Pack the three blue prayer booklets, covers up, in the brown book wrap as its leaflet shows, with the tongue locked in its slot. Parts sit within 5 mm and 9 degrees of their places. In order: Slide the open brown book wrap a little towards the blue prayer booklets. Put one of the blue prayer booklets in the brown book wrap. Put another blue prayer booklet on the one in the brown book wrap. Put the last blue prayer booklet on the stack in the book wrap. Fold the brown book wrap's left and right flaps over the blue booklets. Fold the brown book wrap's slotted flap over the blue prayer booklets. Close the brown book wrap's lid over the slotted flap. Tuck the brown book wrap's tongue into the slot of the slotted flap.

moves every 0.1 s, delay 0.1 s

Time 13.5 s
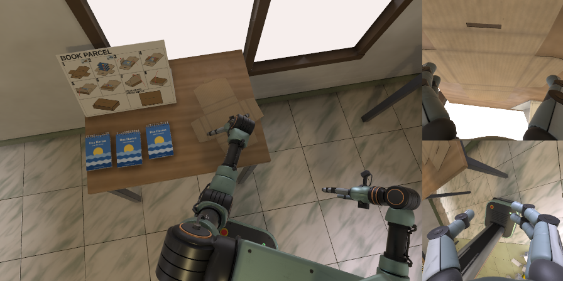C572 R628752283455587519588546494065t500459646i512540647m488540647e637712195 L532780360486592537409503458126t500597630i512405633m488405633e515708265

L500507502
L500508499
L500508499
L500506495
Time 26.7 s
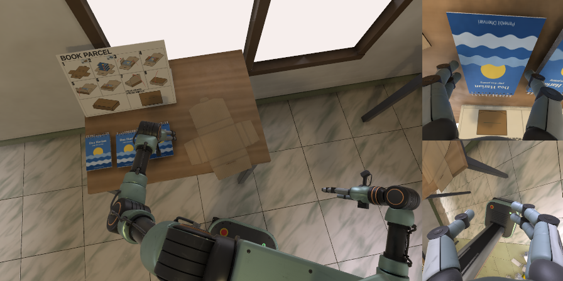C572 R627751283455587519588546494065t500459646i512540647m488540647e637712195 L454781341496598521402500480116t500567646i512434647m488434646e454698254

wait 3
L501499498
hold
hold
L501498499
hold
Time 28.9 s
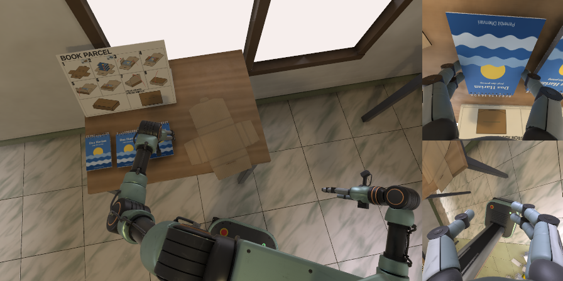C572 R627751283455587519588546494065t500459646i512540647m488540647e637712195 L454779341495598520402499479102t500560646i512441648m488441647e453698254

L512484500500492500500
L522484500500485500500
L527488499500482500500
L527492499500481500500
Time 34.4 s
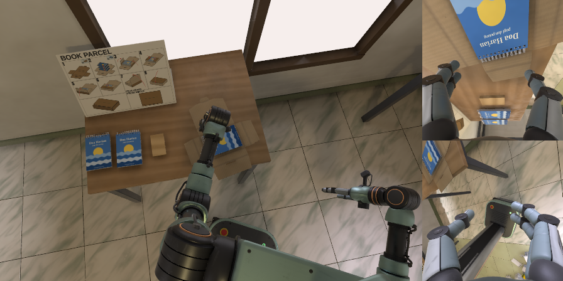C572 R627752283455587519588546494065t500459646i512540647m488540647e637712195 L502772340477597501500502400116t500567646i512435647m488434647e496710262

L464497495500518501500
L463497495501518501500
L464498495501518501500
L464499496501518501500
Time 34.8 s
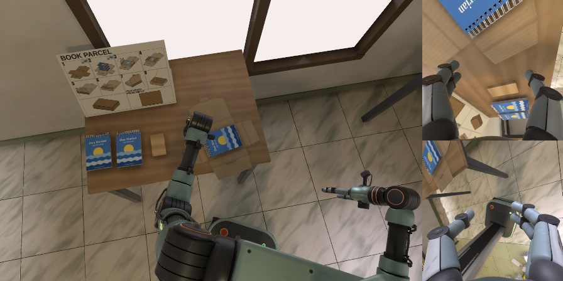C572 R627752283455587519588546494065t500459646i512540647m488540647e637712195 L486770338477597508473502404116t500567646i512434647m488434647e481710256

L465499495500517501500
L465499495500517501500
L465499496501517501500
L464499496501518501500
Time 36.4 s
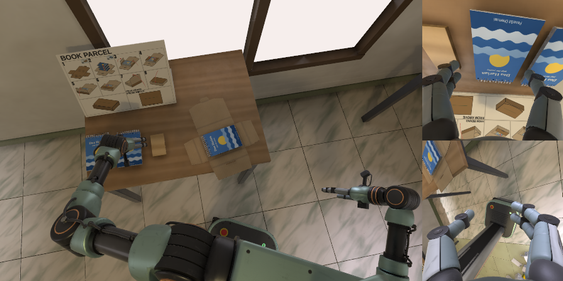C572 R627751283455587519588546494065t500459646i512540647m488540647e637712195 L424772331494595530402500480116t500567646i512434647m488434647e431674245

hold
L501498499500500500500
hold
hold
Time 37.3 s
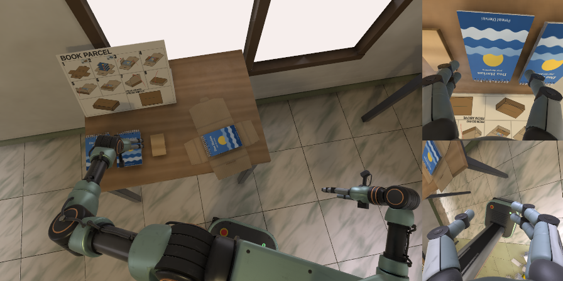C572 R627751283455588519588546494065t500459646i512540647m488540647e637712195 L422772330494595530401500483116t500567646i512434647m488434647e430674246

L501498499
hold
hold
L501507500
L501516501501500500500
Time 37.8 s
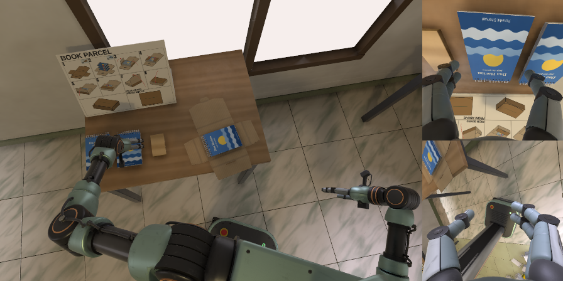C572 R627751283455588519588546494065t500459646i512540647m488540647e637712195 L422772331494595530401499483116t500567646i512434647m488434647e430674246

L501518500
L500516499
L500512499500500500500
L501507499
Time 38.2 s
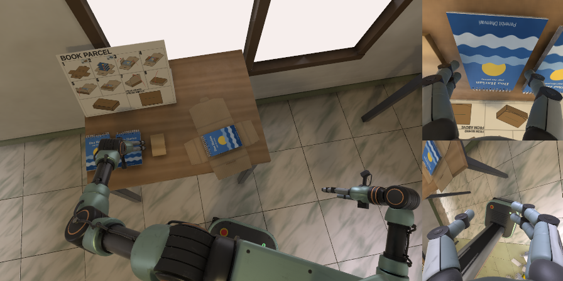C572 R627751283455588519588546494065t500459646i512540647m488540647e637712195 L422780331495595530401500483116t500567646i512434647m488434647e436682246

L501502499
hold
hold
L499500499t500495500i500502500m500503500
Lt500488500i500510500m500511500
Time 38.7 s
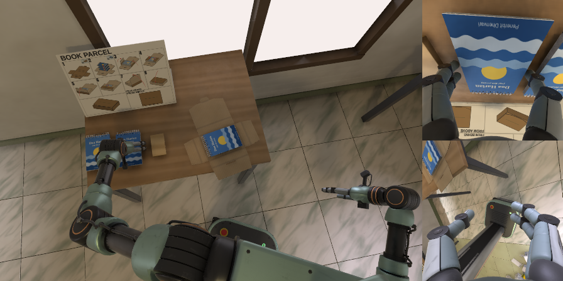C572 R627751283455588519588546494065t500459646i512540647m488540647e637712195 L422781331495595530401500483116t500567646i512434647m488434647e437684246

L499499499m500511500
L500498498t500496500i500509499m500509500
L500497499t500500501i500498500m500500501
Lt500494502i500500501m500502501
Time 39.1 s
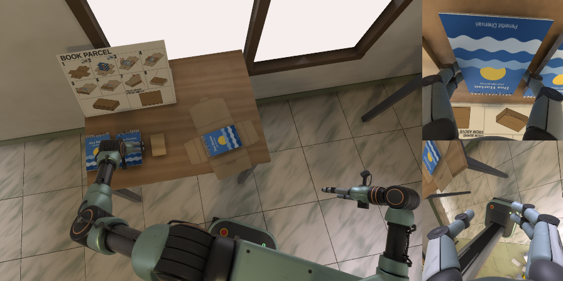C572 R627751283455588519588546494065t500459646i512540647m488540647e637712195 L422782331495595530401500483103t500561645i512441647m488441647e438684246

Lt500489502i500503501m500504501
Lt500491501i500506501m500506501
Lt500489501i500509501m500510501
L501495499t500490500i500509501m500511501
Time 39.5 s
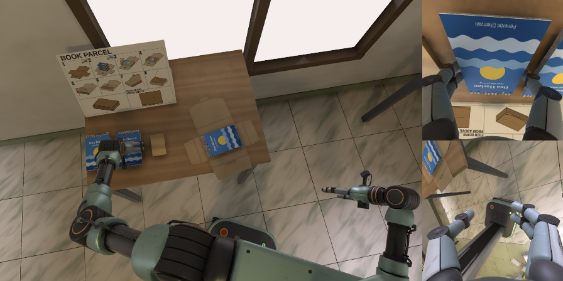C572 R627751283455588519588546494065t500459646i512540647m488540647e637712195 L422782331495595530401500483102t500559647i512440647m488440647e437684246

L501491499
L500487499
L502485499501499500500t500489501
L516484500501493500500
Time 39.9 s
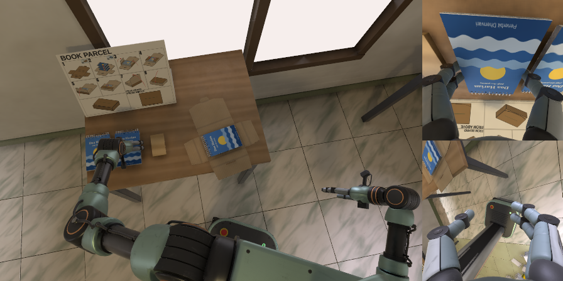C572 R627751283455588519588546494065t500459646i512540647m488540647e637712195 L422778331495595531401500483102t500560646i512441647m488441647e435682246

L531484502500486500500
L537487502499483500500
L537491502500482500500
L536494503500482499500
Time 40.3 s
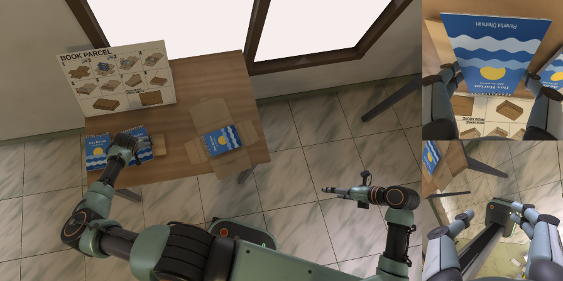C572 R627751283455588519588546494065t500459646i512540647m488540647e637712195 L435773332488595528407500463102t500560646i512441647m488441647e434680244

L535495503500482499500
L536495503500482500500
L537496503500482500500
L537497503500482500500
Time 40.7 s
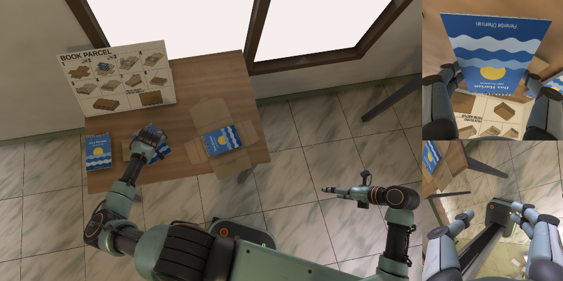C572 R627751283456588519588546494065t500459646i512540647m488540647e637712195 L452771334481595524423500436102t500560646i512441647m488441647e447694245

L537498503500482500500
L537499503500482500500
L537500503500482500500
L535500503500483500500
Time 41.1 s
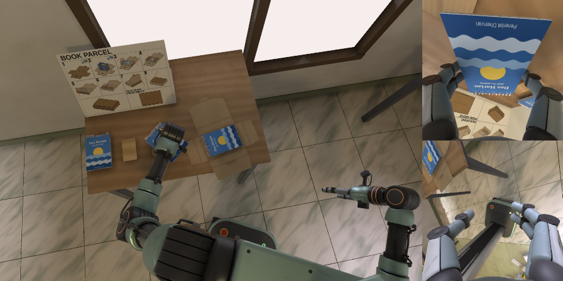C572 R627751283456588519588546494065t500459646i512540647m488540647e637712195 L466771336475595518441500419102t500560646i512441647m488441647e459703248

L535500503500483500500
L537500503500482500500
L536500503500482501500
L536500503501482501500
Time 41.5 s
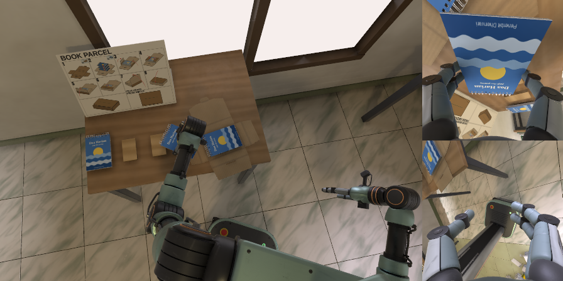C572 R627751283455588519588546494065t500459646i512540647m488540647e637712195 L482771338471595511465500406102t500560646i512441647m488441647e477710253

L536501503501482500500
L536501503500482500500
L536501503500482500500
L536501503500482499500
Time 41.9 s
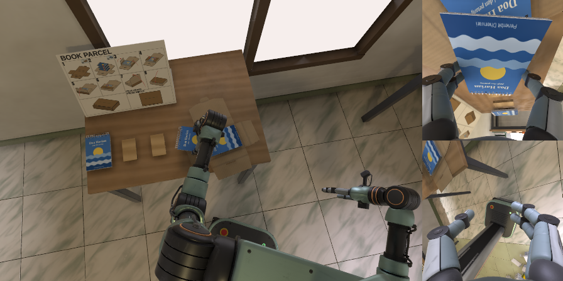C572 R627751283455588519588546494065t500459646i512540647m488540647e637712195 L498772340469595502492500400102t500560646i512441647m488441647e495711260

L535501503500483499500
L536501504501483500500
L535501503500482500500
L534501503500482500500
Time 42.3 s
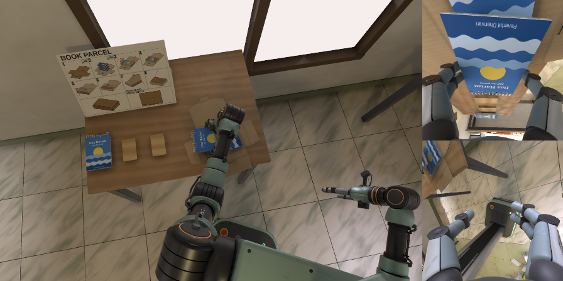C572 R627752283455587519588546494065t500459646i512540647m488540647e637712195 L513774342469595494519500402102t500560646i512441647m488441647e508708268

L533501503500484500500
L520500501500490499500
hold
L499499499501500500500
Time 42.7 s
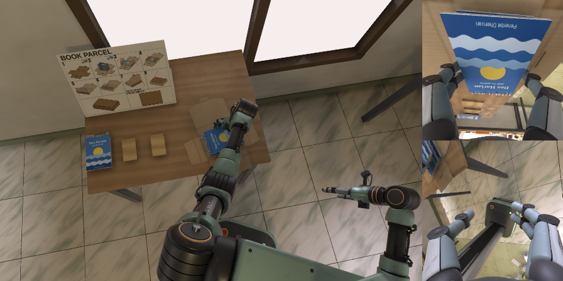C572 R628752283455587519588546494065t500459646i512540647m488540647e637712195 L525774343471595488538500408102t500560646i512441647m488441647e517702276

hold
hold
hold
hold
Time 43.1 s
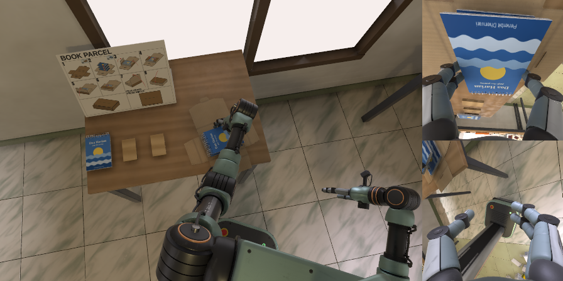C572 R627752283455587519588546494065t500459646i512540647m488540647e637712195 L524774343471595489538501407102t500560646i512441647m488441647e517702275

hold
L498499499
hold
hold
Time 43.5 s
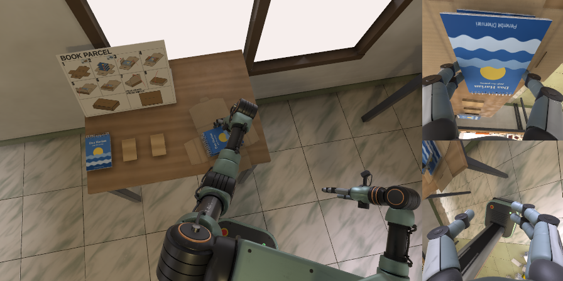C572 R627752283455587519588546494065t500459646i512540647m488540647e637712195 L524774343471595489538501407102t500560646i512441647m488441647e517702275

hold
L500507500500500499500
L501514500
L500514500500500499500
L500510500
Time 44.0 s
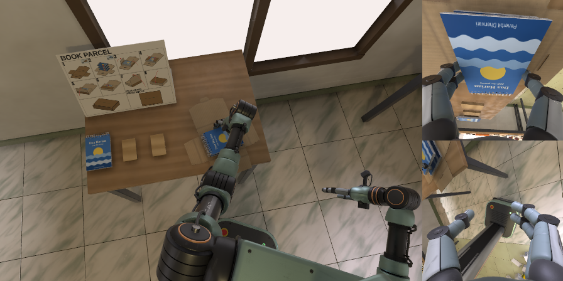C572 R627752283455587519588546494065t500459646i512540647m488540647e637712195 L524778343472595489538500407102t500560646i512441647m488441647e517702276

L499507499
L499504499
hold
L500499499
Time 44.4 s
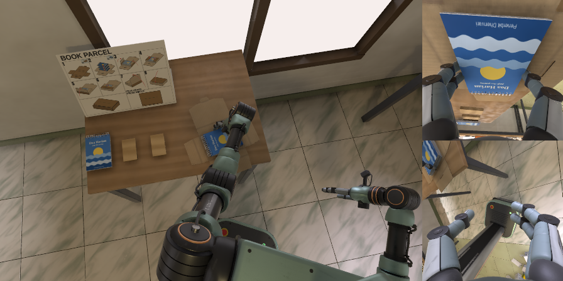C572 R627752283455587519588546494065t500459646i512540647m488540647e637712195 L524782343472595489538500407102t500560646i512441647m488441647e517701278

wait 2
Lt500494501i500504501m500505501
L500496499t500499500i500500501m500500501
L500489499t500502500i500498500m500498500
L496482499500501500500t500503500i500498500m500498500
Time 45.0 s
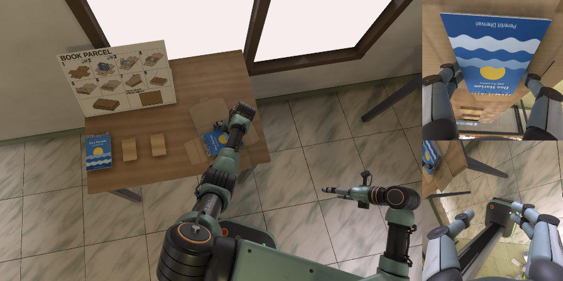C572 R627752283455587519588546494065t500459646i512540647m488540647e637712195 L524781343472595489538500407104t500560646i512440647m488440647e517701278

L477480497500508500500t500504500i500497500m500497500
L457482494500515500500t500505500i500496500m500495500
L448487492500519500500t500504500
L448491493500519501500i500498500
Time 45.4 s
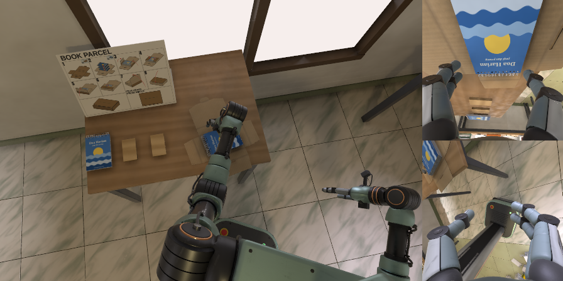C572 R628752283455587519588547494065t500459646i512540647m488540647e638712195 L512773342471596494523500403113t500566646i512436647m488436647e510706270

L448494494500519501500
L449496494500519500500
L449496494500519501500i500499500
L448497494500519501500
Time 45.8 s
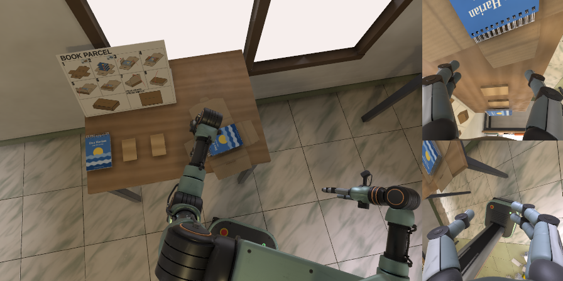C572 R627752283455587519588546494065t500459646i512540647m488540647e637712195 L490771339470595503493501400116t500567646i512435647m488434647e492711261

L448498493500519500500
L449498493500519500500
L448498493500519500500
L449499493501519500500
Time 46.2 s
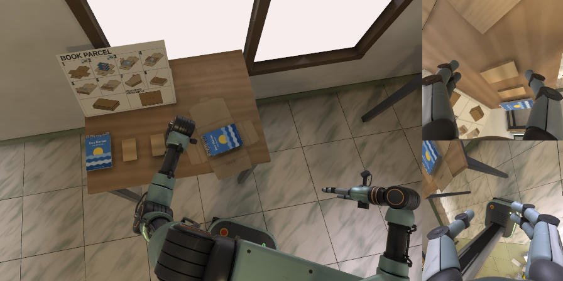C572 R627751283455587519588546494065t500459646i512540647m488540647e638712195 L467770336472595511464500407116t500567646i512434647m488434647e469707253

L450499494501518500500
L448500493500519501500
L450500493500519501500
L449500493500519500500
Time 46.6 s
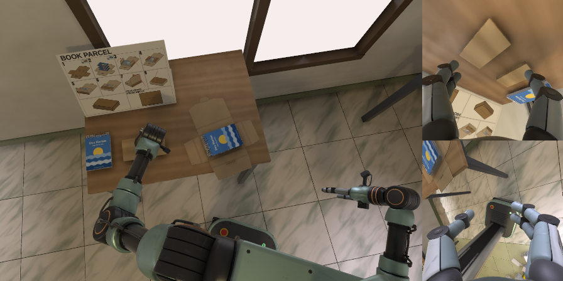C572 R627751283455587519588546494065t500459646i512540647m488540647e637712195 L445771333475595519439500421116t500567646i512434647m488434647e447694247

L449501494500519500500
L448501494501519500500
L448500493501519500500
L450500493500519500500
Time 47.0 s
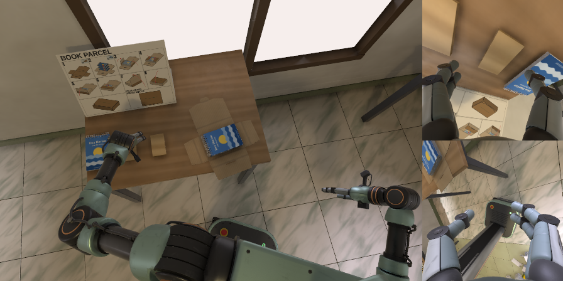C572 R627751283455587519588546494065t500459646i512540647m488540647e637712195 L422771331482595526419501442116t500567646i512434647m488434647e433679246

L454500494500518500500
L457499495501516501500
L459500495501515501500
L460500495500515501500
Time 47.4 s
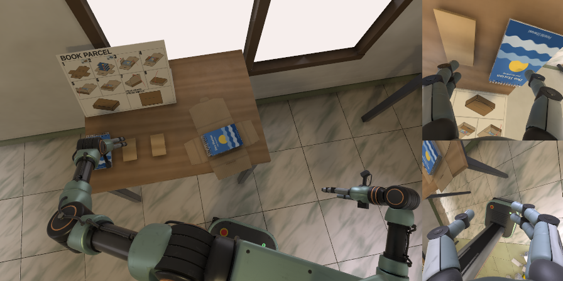C572 R627751283455587519588546494065t500459646i512540647m488540647e637712195 L401772328489595530406501465116t500567646i512434647m488434647e430672247

L464500495500514501500
L478500496500510500500
hold
hold
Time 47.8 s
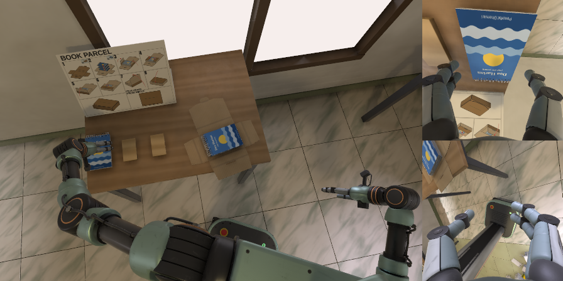C572 R627751284456588519588546494065t500459646i512540647m488540647e637712195 L389772327495595532402501481116t500567646i512434647m488434647e433676253

hold
hold
hold
L501498499
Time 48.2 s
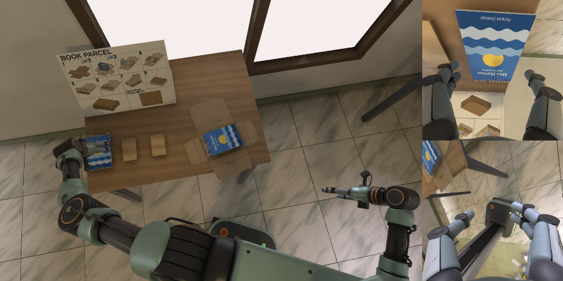C572 R627751283455588519588546494065t500459646i512540647m488540647e638712195 L389772327494595532402500481116t500567646i512434647m488434647e433676253

hold
hold
hold
L501506499501500501500
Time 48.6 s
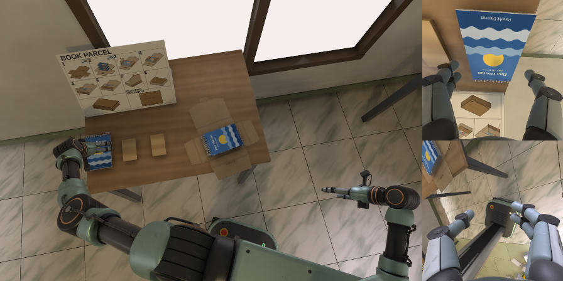C572 R627751283455588519588546494065t500459646i512540647m488540647e637712195 L389772327494595532402500481116t500567646i512434647m488434647e433676253

L501514500
L501517500
L500515499
L500512498
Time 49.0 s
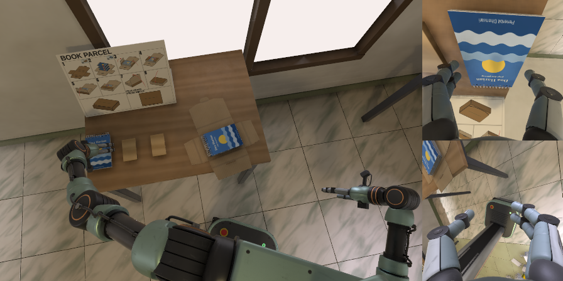C572 R627751283456588519588546494065t500459646i512540647m488540647e637712195 L389778327494594532402500481116t500567646i512434647m488434647e437680257

L501506499
L501502499
hold
hold
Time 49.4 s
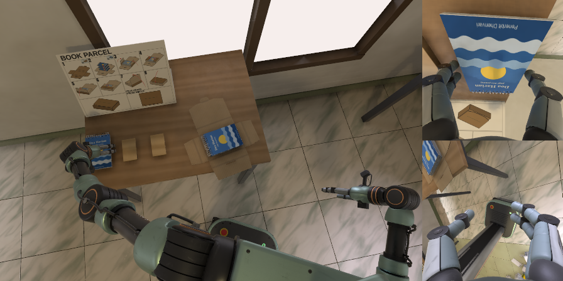C572 R627751283455588519588546494065t500459646i512540647m488540647e637712195 L389781327494594532402500481116t500567646i512434647m488434647e441683261

L501500499t500496500i500502500m500503500
L501501499t500488500i500510500m500511500
hold
L500498499t500495500i500510499m500509499
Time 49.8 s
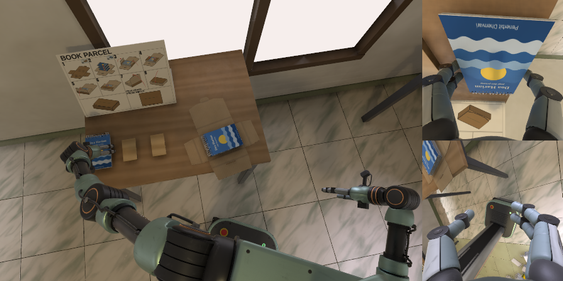C572 R627751283456588519588546494065t500459646i512540647m488540647e637712195 L389782327494594532402500481104t500560646i512439647m488440647e442683262

Lt500502501i500498500m500500501
Lt500496502i500500501m500502501
Lt500489502i500502501m500505501
L501498499i500506501m500506501
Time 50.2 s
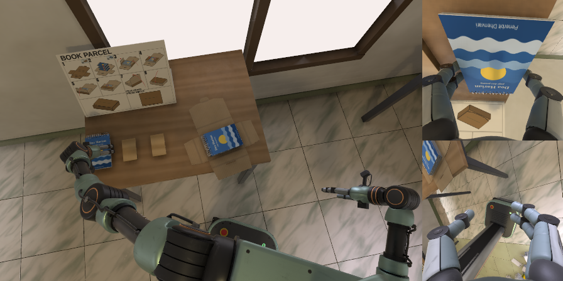C572 R627751283455588519588546494065t500459646i512540647m488540647e637712195 L389782327493594532402500481104t500561646i512440647m488441647e442683262

Lt500489501i500509501m500510501
hold
Lm500511501
L500494499
L500490499
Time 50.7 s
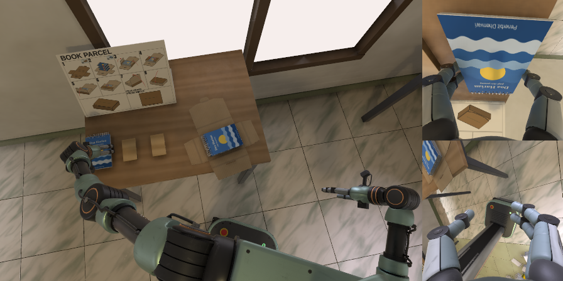C572 R627751283455588519588546494065t500459646i512540647m488540647e637712195 L389782327493594532402500481102t500559647i512441647m488441647e441683262

L500487499
L502485499500499500500
L513486500500495500500
L525488501500491500500
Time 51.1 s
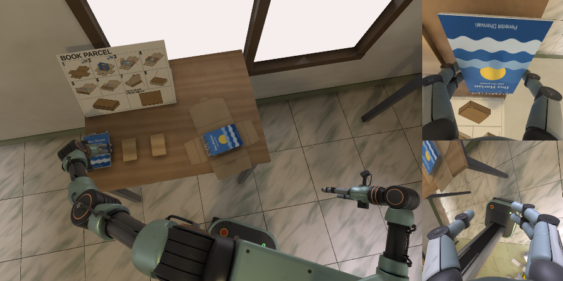C572 R627751283455588519588546494065t500459646i512540647m488540647e637712195 L389777327493594532402500480102t500560647i512441647m488441647e437680256

L531489502500489499500
L534490502500488499500
L539491503500486500500
L543492504500484500500
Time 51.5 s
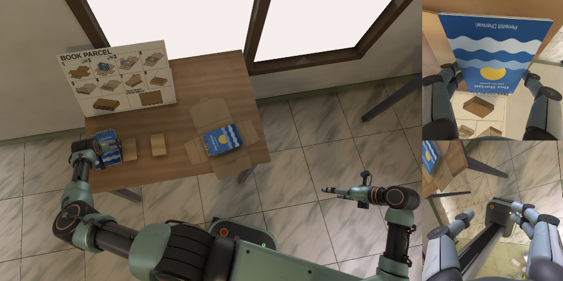C572 R627751283455588519588546494065t500459646i512540647m488540647e638712195 L401773328488595530406500465102t500560647i512441647m488441647e431674248

L547493504500483499500
L550495504500482499500
L552495505501480500500
L550496504501480500500
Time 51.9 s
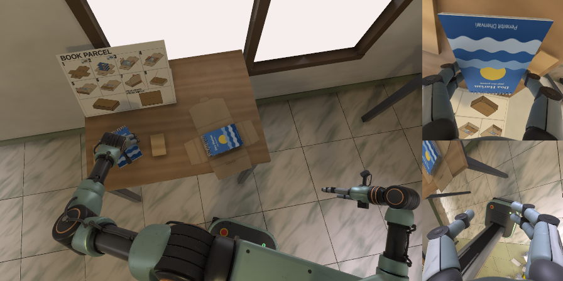C572 R627751283456588519588546494065t500459646i512540647m488540647e637712195 L422771331481595526418500443102t500560647i512441647m488441647e432677246

L552496505500481500500
L551497505500481500500
L552498505500481500500
L552499505500481500500
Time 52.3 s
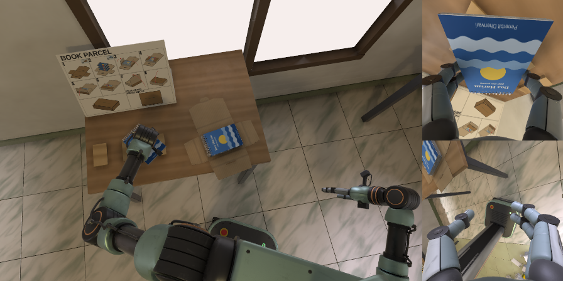C572 R627751283456588519588546494065t500459646i512540647m488540647e637712195 L444770333474595520438500421102t500560646i512441647m488441647e445692247

L553499505500481500500
L551499504500481500500
L551500505500481500500
L551500505500481500500
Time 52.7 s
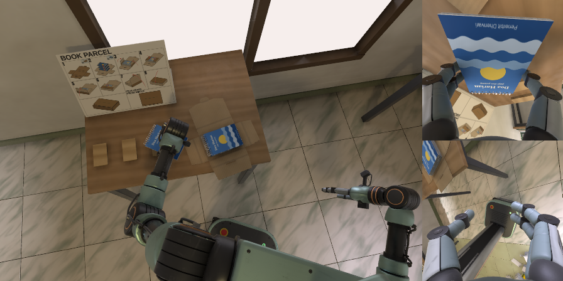C572 R627752283456588519588546494065t500459646i512540647m488540647e637712195 L466770336469595511464500407102t500560646i512441647m488442647e467706252

L550500504500482500500
L552500505501481500500
L551500505500481500500
L550501505500482500500
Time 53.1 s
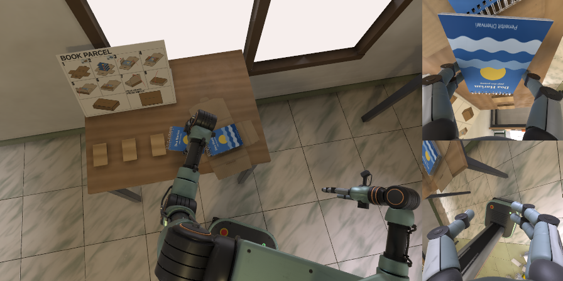C572 R627752283455588519588546494065t500459646i512540647m488540647e637712195 L489771339467595502493500400102t500560646i512441647m488442647e490711260

L550501505500482500500
L549500505500481500500
L550500505501481500500
L547500504501483500500
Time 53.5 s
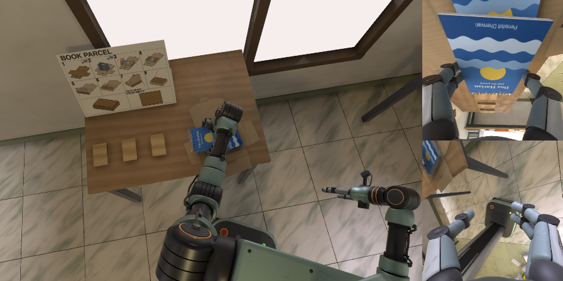C572 R627752283455587519588546494065t500459646i512540647m488540647e637712195 L511772342468594492522499402102t500560646i512441647m488441647e509707270

L527500502500490499500
L509499500500496499500
hold
hold
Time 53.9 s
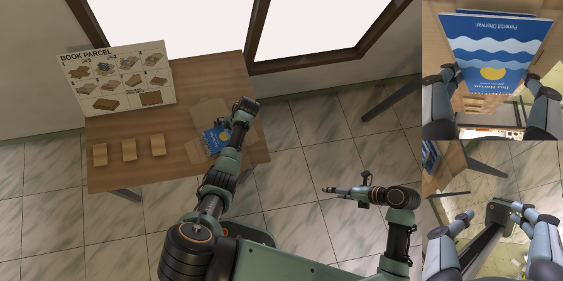C572 R628752283455587519588546494065t500459646i512540647m488540647e637712195 L525772343469594487538500408102t500560646i512441647m488442647e517701276

hold
hold
L500499500
L499499500
